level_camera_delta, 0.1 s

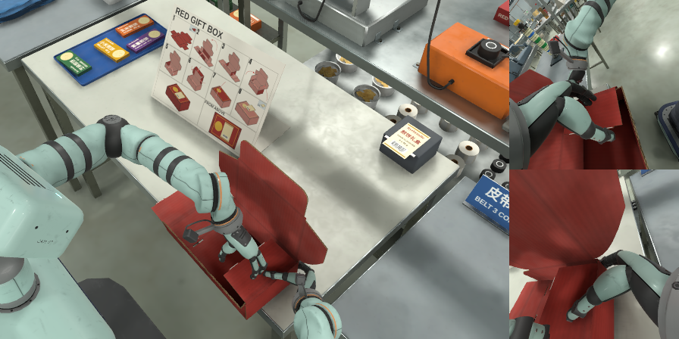R 52 1006 516, -72 34 61, 69 45 57, 81, tips 16 -12 101, 18 88 105, 3 89 106. L -45 946 491, -20 98 -5, -90 -17 41, 62, tips 13 -2 105, 18 -77 105, 4 -76 105. Base. Camera 1870, -1 78 62, 100 1 0

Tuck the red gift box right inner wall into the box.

R500503500500500499493t493507501i500503499m500500500 L510502491500516492499t500500500i500500500m500500500 B500500500
